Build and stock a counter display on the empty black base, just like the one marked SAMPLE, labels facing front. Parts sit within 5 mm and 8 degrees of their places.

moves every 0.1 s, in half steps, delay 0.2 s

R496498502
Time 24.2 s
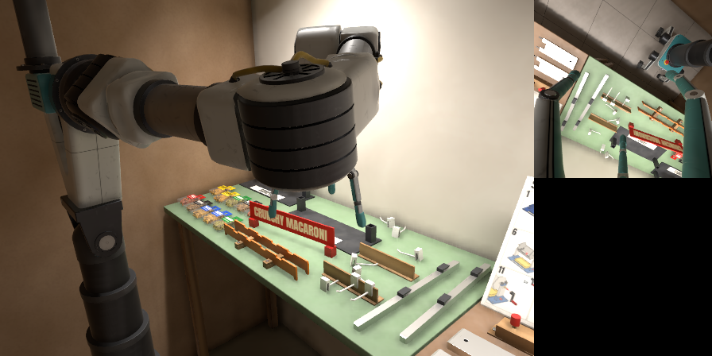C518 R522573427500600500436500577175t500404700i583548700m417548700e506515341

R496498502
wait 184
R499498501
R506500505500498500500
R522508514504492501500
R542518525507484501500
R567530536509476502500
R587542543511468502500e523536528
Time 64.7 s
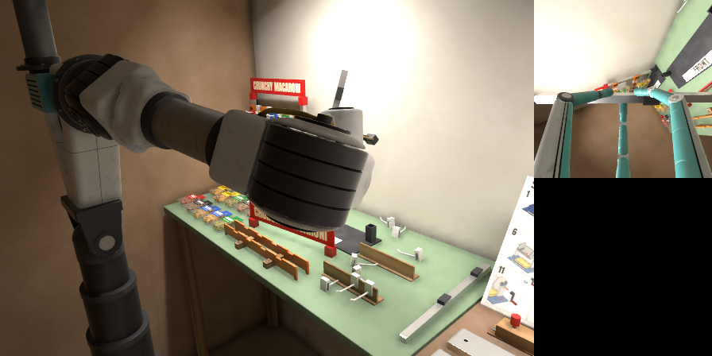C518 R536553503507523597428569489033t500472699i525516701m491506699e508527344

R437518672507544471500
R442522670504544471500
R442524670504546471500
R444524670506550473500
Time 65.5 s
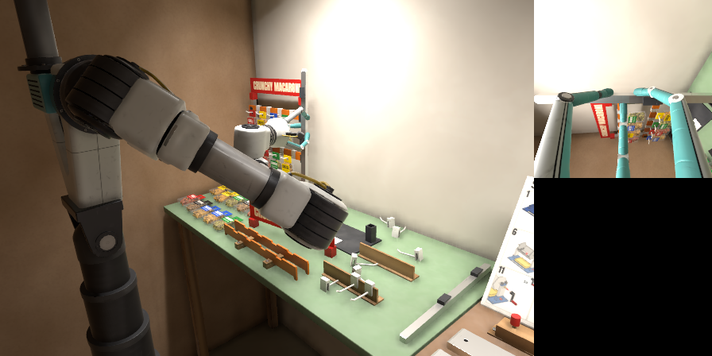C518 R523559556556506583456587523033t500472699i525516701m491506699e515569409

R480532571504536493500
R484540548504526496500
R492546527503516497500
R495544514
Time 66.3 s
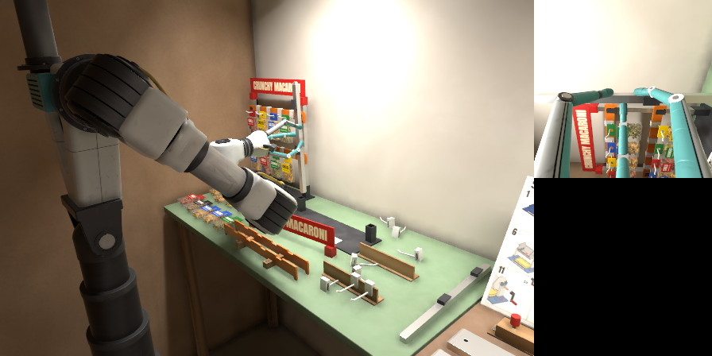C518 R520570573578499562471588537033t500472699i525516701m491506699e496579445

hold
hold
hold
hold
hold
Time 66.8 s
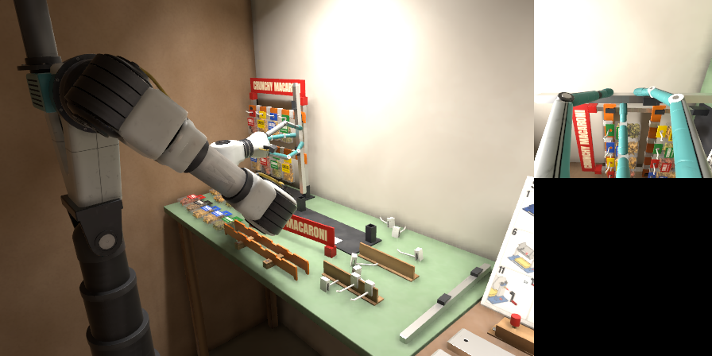C518 R520570573578500562471588537033t500472699i525516701m491506699e495580445

hold
hold
hold
hold
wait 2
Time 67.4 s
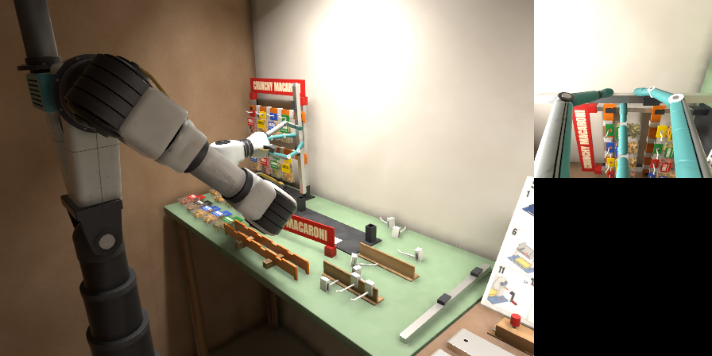C518 R520570573578500562471588537033t500472699i525516701m491506699e495580445

hold
hold
hold
hold
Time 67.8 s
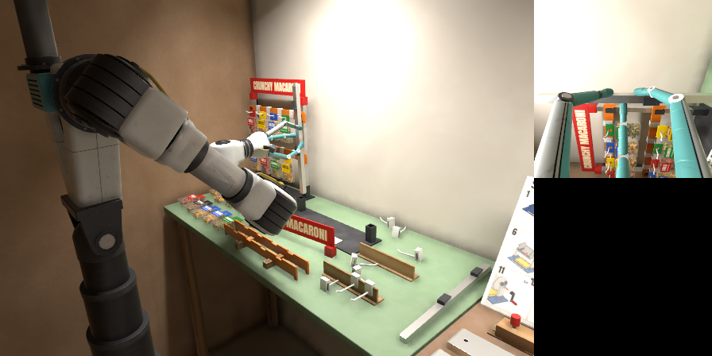C518 R520570573578500562471588537033t500472699i525516701m491506699e495580445

hold
hold
hold
hold
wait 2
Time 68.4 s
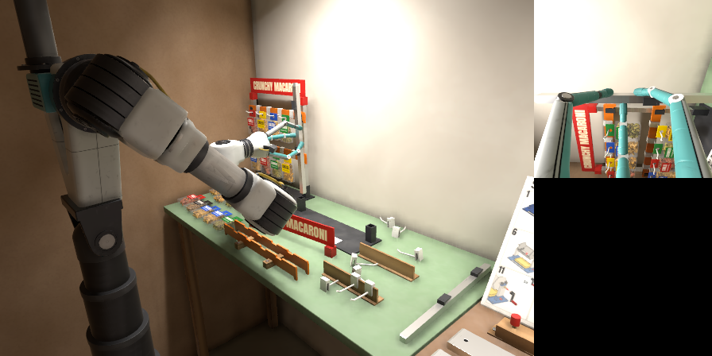C518 R520570573578500563471588537033t500472699i525516701m491506699e495580445

hold
hold
hold
hold
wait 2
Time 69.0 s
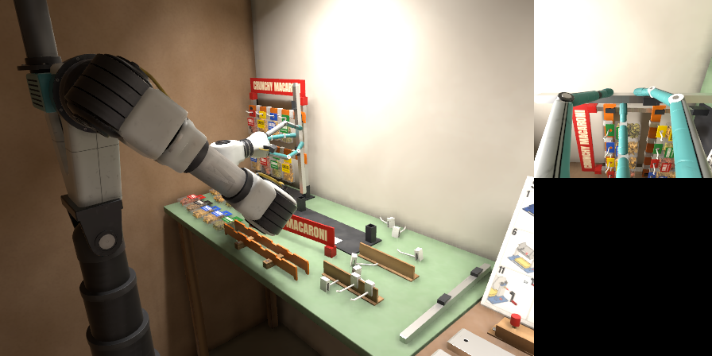C518 R520570573578500562471588537033t500472699i525516701m491506699e495580445

hold
hold
hold
hold
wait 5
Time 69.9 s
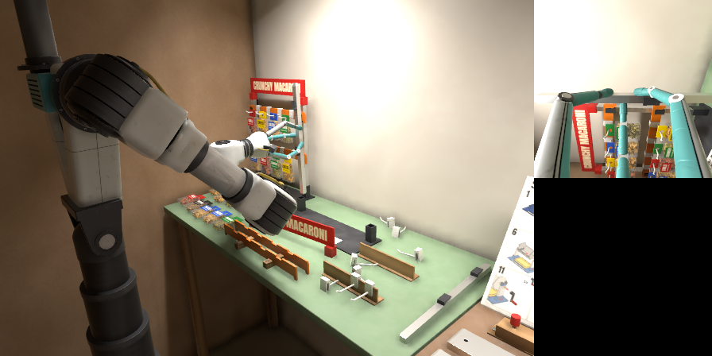C518 R520570573578500562471588537033t500472699i525516701m491506699e495580445

hold
hold
hold
hold
hold
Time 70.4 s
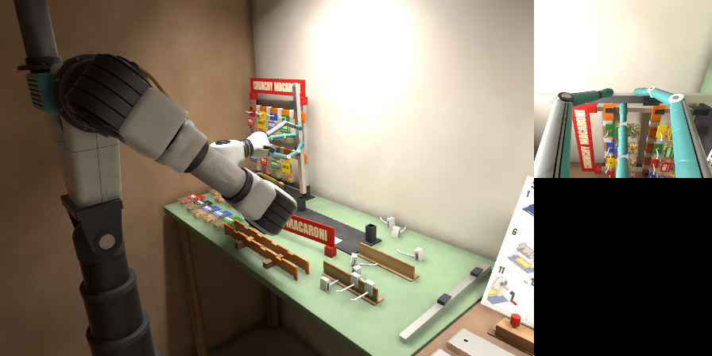C518 R520570573578500562471588537033t500472699i525516701m491506699e495580445

hold
hold
hold
hold
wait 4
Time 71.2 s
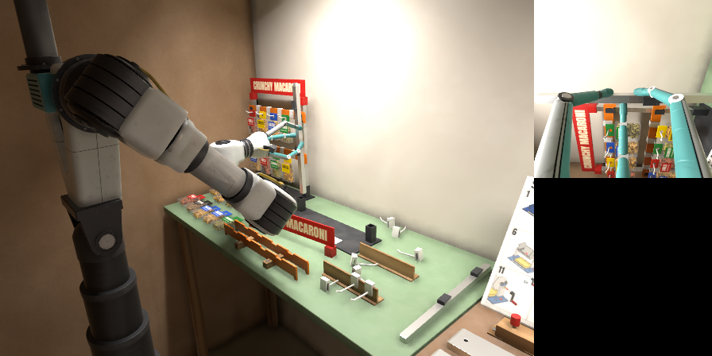C518 R520570573578500562471588537033t500472699i525516701m491506699e495580445

hold
hold
hold
R494508500500504503500
R493516499500508506500
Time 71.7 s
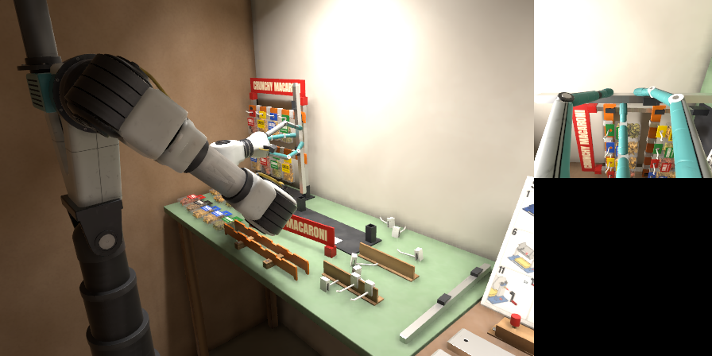C518 R520570573578500562471588537033t500472699i525516701m491506699e495580445

R490516499
hold
R494502500500502503500
hold
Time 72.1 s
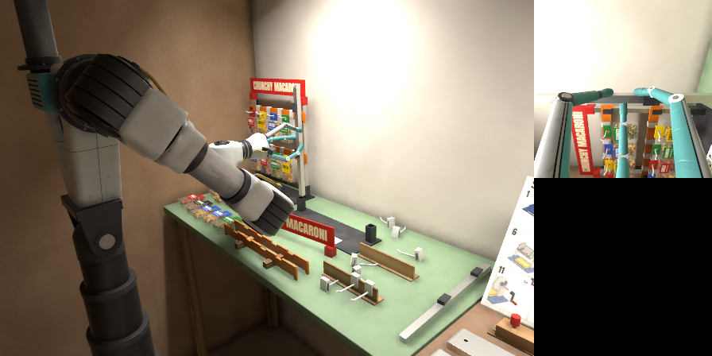C518 R519572573580501560470587538033t500472699i525516701m491506699e493581446

hold
R497498500
hold
hold
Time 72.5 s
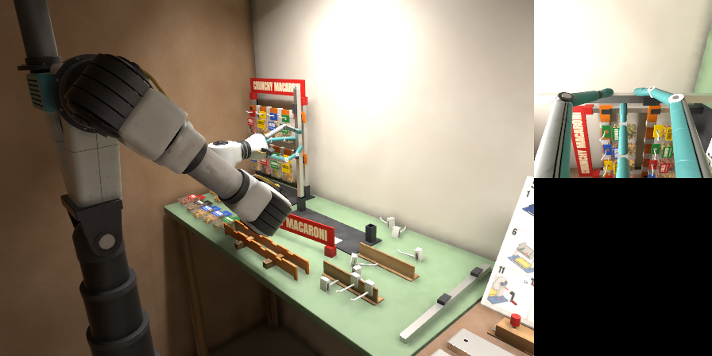C518 R519573573580502560469587538033t500472699i525516701m491506699e493581447

hold
hold
hold
hold
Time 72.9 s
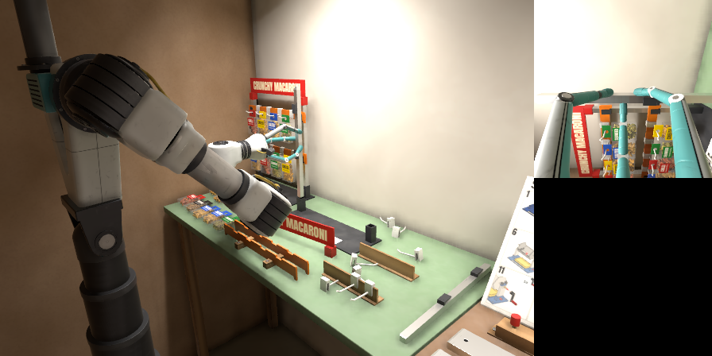C518 R519573573580502560469587538033t500472699i525516701m491506699e493581447

hold
hold
hold
hold
hold
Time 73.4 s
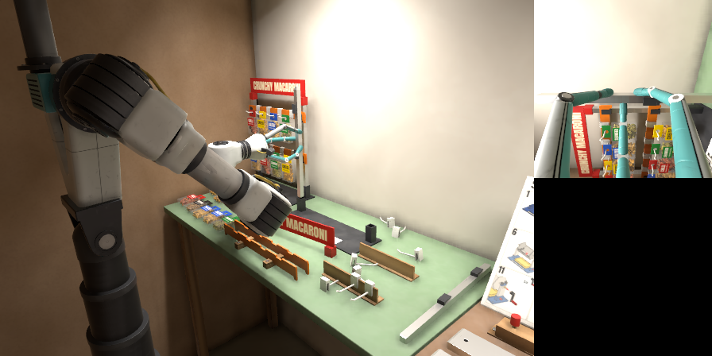C518 R519573573580502560469587538033t500472699i525516701m491506699e493581447

hold
hold
hold
hold
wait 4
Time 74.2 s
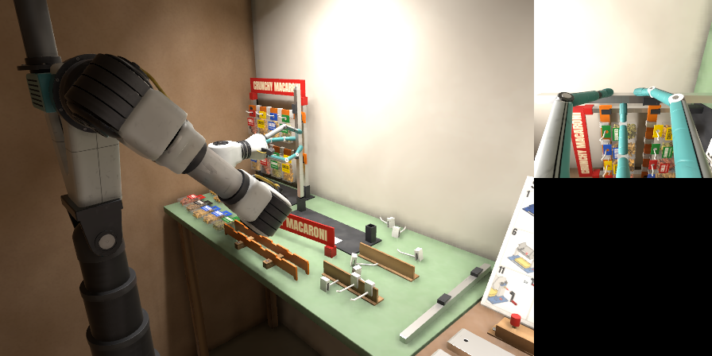C518 R519573573580502560469587538033t500472699i525516701m491506699e493581447

hold
hold
hold
hold
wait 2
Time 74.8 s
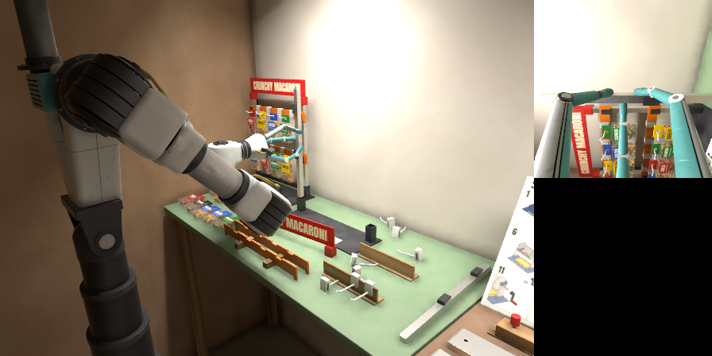C518 R519573573580502560469587538033t500472699i525516701m491506699e493581447

hold
hold
hold
R497504500
R497514500
